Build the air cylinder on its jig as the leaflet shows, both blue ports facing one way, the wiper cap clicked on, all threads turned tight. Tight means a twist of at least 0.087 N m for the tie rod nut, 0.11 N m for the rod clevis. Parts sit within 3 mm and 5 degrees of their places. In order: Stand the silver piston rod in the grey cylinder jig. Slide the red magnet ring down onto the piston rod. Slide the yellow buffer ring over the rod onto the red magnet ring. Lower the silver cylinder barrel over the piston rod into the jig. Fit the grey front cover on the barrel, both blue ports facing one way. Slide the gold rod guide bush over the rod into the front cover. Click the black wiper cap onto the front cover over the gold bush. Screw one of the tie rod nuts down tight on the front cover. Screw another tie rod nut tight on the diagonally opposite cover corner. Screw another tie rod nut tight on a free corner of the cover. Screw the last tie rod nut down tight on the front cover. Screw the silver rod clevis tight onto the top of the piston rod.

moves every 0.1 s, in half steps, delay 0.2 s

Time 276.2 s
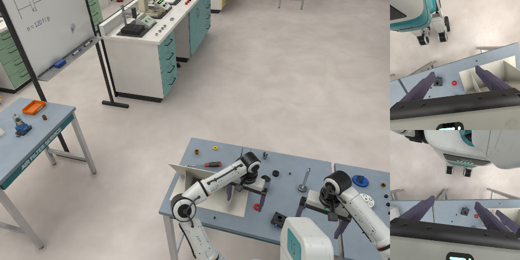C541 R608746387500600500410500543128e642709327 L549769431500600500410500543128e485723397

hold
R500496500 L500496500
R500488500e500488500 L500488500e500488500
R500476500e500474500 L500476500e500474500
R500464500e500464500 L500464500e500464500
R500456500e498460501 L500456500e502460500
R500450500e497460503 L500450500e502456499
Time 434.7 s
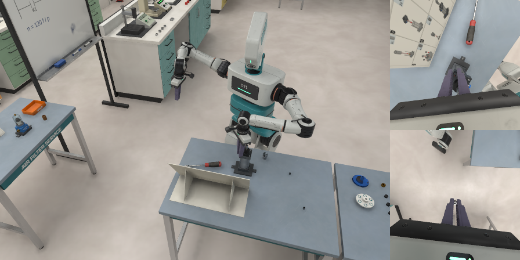C541 R465776646488599506462500407009e481720716 L559800537500600500469500595014e632734516

L503498497500454500500
L500500500500490500500
L500500500500526500500
L498500501500556500500
L499500504500568500500
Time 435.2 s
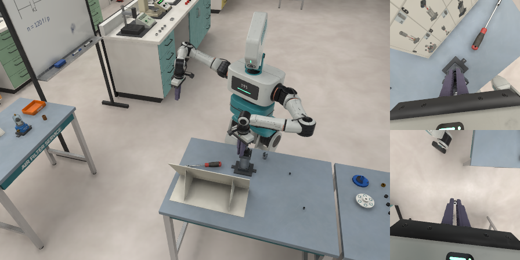C541 R465776646488599506462500407009e481720716 L560800536500600500444500583009e633732517

L499500504500568500500
L499500504500564500500
L500500502500558500500
L500500502500556500500
L501500502500552500500
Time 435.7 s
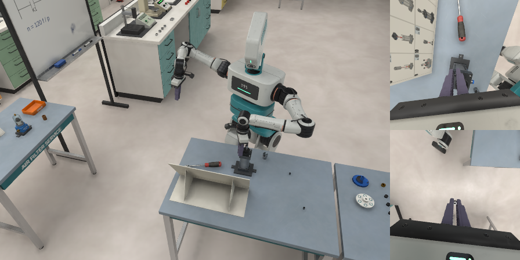C541 R465776646488599506462500407009e481720716 L560800537500600500502500600009e632734516

L500500502498532500500
L500500500
L500500500500502500500
hold
hold
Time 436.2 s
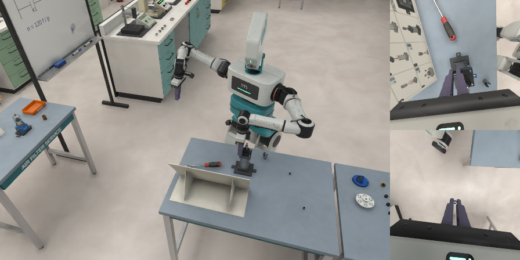C541 R465776646488599506462500407009e481720716 L560800538500600500532500595009e632735516

L500500500500500500510
L500500500500494500505
L500500498500460500500e502492500
L499500496500424500500
L499500494500410500500
L501500494500408500500
L503500495500406500500
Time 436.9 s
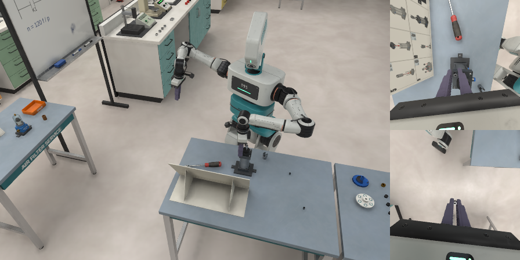C541 R465776646488599506462500407009e481720716 L560800537500600500493500600014e632734516

L503500497500412500486e504492501
L502500499500446500500
L500500498500486500500
L500500500500520500500
L498500500500544500500
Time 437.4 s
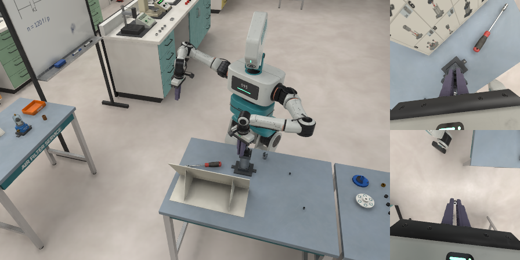C541 R465776646488599506462500407009e481720716 L560800536500600500432500573009e633733517

L498500501500552500500
L498500501500548500500
L500500500500530500500
L500500500500512500500
hold
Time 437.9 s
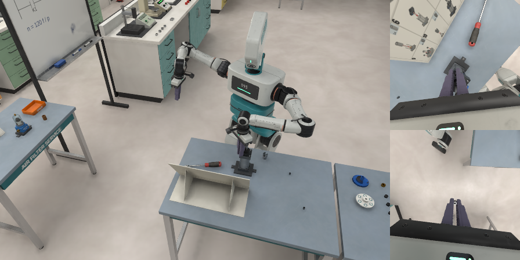C541 R465776646488599506462500407009e481720716 L560800537500600500460500592009e632733516

hold
L500500500500520500500
L500500502500538500500
L500500502500544500500
L500500502500542500500
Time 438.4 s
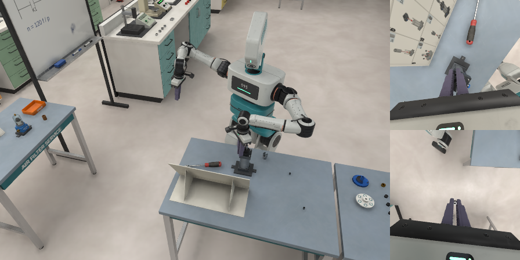C541 R465776646488599506462500407009e481720716 L560800537500600500470500596009e632734516

L500500500500526500500
L500500500
hold
hold
L500500500500520500500e502494500
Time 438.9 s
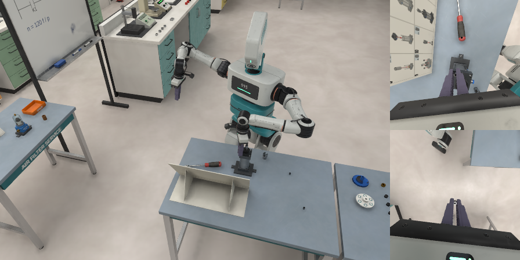C541 R465776646488599506462500407009e481720716 L560800537500600500497500600009e632734516

L500500502500540500500
L500500502500546500500
L500500502500542500500
L500500502500526500500
L500500500500510500500
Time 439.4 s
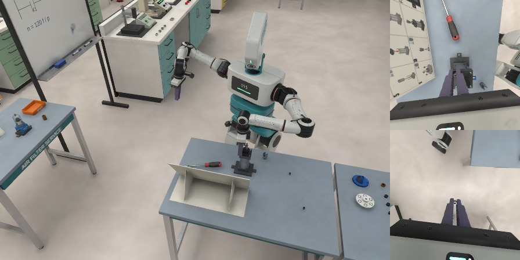C541 R465776646488599506462500407009e481720716 L560800538500600500524500597009e632734516

L500500500500504500500
hold
hold
L500500500500502500510
L500500500500500500504
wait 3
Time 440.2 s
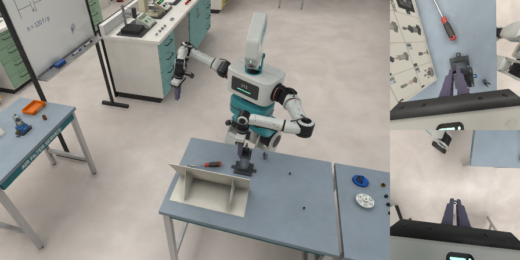C541 R465776646488599506462500407009e481720716 L560800538500600500531500595010e631734516

hold
hold
L500480500
L502456499
L504444491500494502500
L511446480500486500500
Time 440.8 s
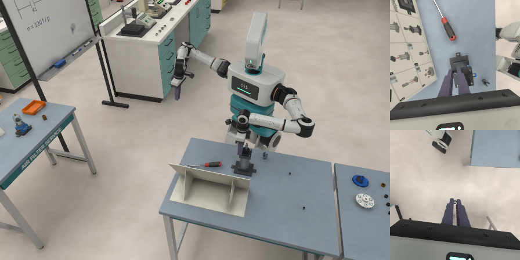C541 R465776646488599506462501407009e481720716 L560796538500600500531500595013e632732517

L524462448500474500500
L540482417500462500520e554496504
L552498401500458500500e562504506
L559512397500458498500e560510508
L567522398500458498500
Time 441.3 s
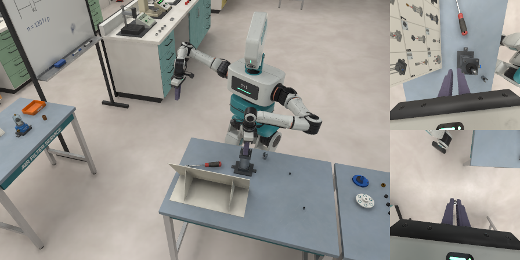C541 R465776646488599505462500407009e481720716 L566787524499600500508500600014e639730517

L571526404498458500500
L576532411498460500500
L581536416498460500500
L585538423498460500500
L590540430498462500500
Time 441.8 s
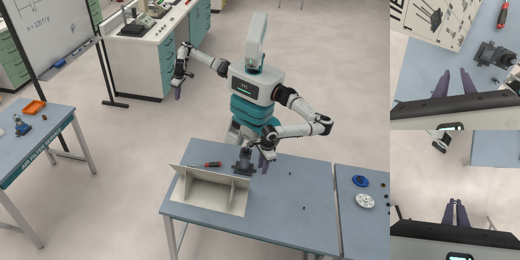C541 R465776646488599505462500407009e481720716 L586794497500600501468499595034e656734520

L594542438498462500500
L599544443498462500500
L601548452500462500500
L602550458500462500500
L603552464499460498500
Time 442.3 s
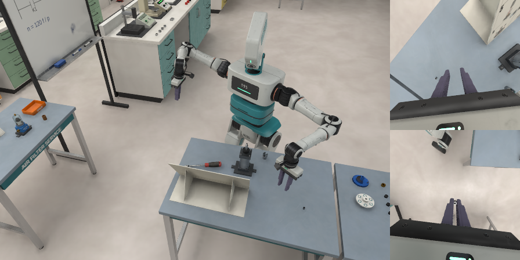C541 R465776646488599505462500407009e481720716 L612806479499600500436499576034e669739526

L600554468499460498500
L583554476498466500500
L561552483498472500500
L535542492498482500500
L511530496500492500500
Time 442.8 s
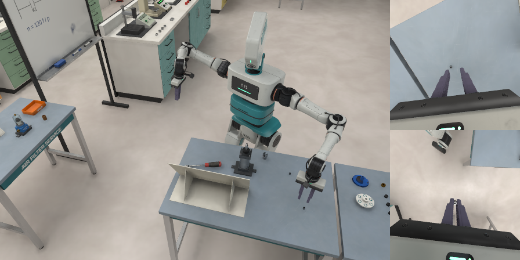C541 R465776646488599506462500407009e481720716 L638821471500600500413500549034e679742532

L502520499
L500514500
L500506500498500500500
hold
hold
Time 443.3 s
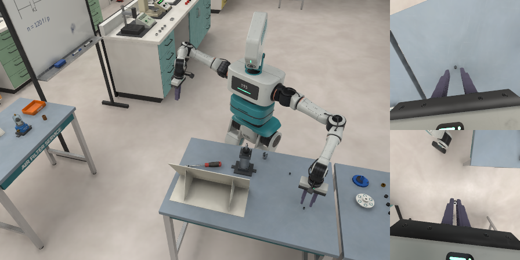C541 R465776646488599506462500407009e481720716 L641828470500600500410500544034e679743532

hold
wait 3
L500522502500508500500
L499544504500516500500
L500544502500512500500
L500530500500504500466
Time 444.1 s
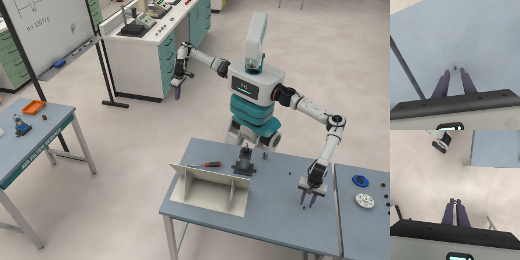C541 R465776646488599506462500407009e481720716 L641831470500600500412500547034e679743532

L500518502
L500512502
L500506500500502500500
hold
hold
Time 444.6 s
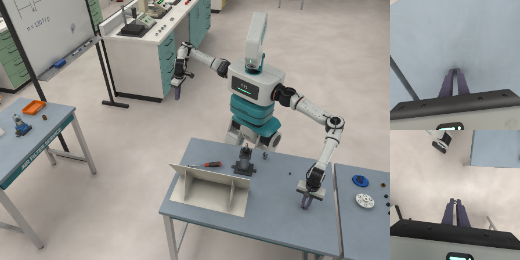C541 R465776646488599506462500407009e481720716 L641838471500600500414500551009e677744531

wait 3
L500486500
L500470500
L500464500
L500470500
L500482500
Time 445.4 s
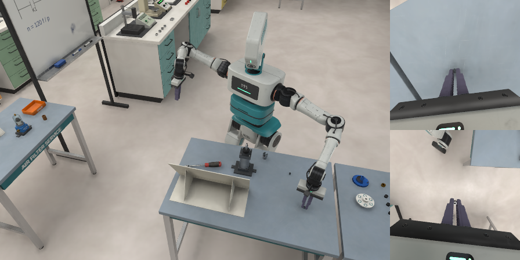C541 R465776646488599506462501407009e481720716 L641834470500600500414500551009e678743532

hold
hold
hold
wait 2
B500500507
B500500519
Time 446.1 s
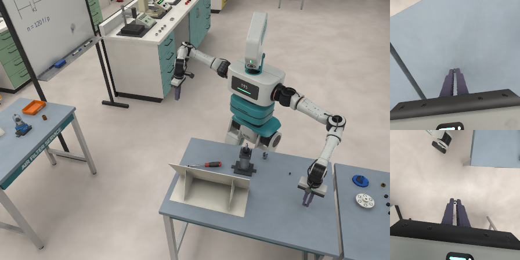C541 R465776646488599506462500407009e481720716 L641830470500600500414500551009e679743532

L502500500 B500500533
R500498498 B500500545
L502500500 B500500555
R500500498500498500500 L502500500 B500500562
B500500568
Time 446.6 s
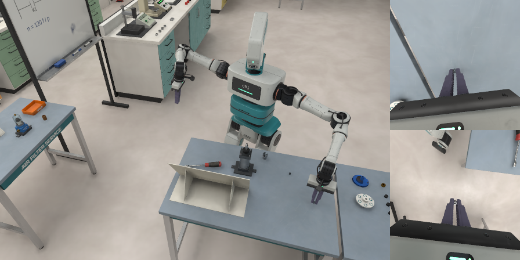C541 R466776633487599504471500404009e475720705 L658830475500600500410500543009e689743541

L502500500500498500500 B500500572
B500500572
B500500570
B500500565
B500500558
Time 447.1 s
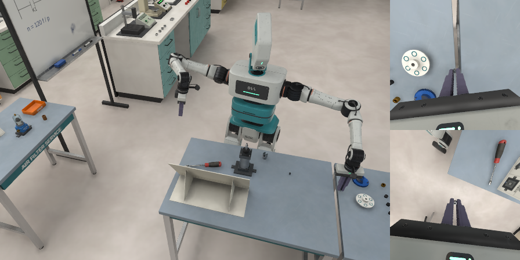C541 R474776599486599501498501400009e464720670 L700830497500600500401500517009e714743569

L498500500 B500500548
R500500500498500500500 B500500537
L498500500 B500500524
R498500501 L498500500 B500500511
L497500497
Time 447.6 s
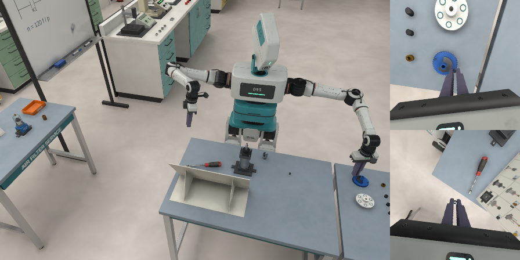C541 R487776573487599498520500402009e461720640 L730830523500600500400500495009e728743596

hold
hold
L502500500500502500500
hold
hold
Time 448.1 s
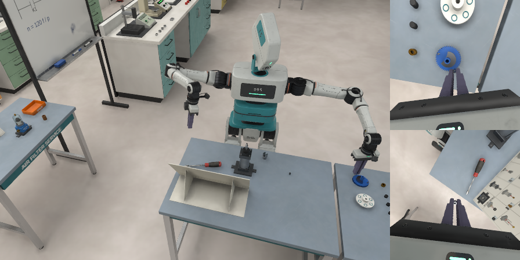C541 R487776572487599497521500402009e461720640 L730830524500600500400500494009e728743596

L470492503500502500500
L438482510500506500500
L409472514500508500500
L389468518502508500500
L381464520502510500500
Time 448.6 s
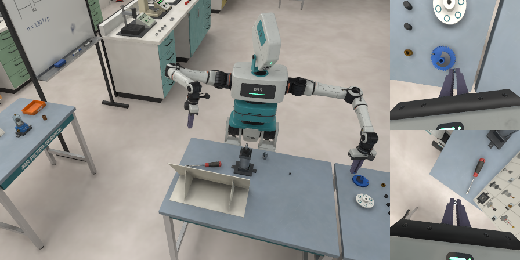C541 R487776572487599497521500402009e461720640 L724828525501600500400501497009e728743598

L379462519501510502500
L377462519501510502500
L377464519501510502500
L379462519501510502500
Re500500502 L379462519502510500500e475492441
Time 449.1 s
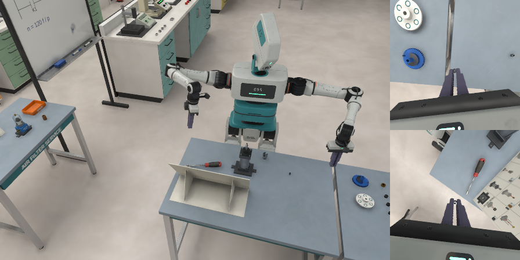C541 R487776572487599497521500402009e461720640 L692818530501600500400501506009e727742595

L379462517502510500500
L379460517502510500500
L379462519500510502500
L379464519500510502500
L379462519501510502500e428480422
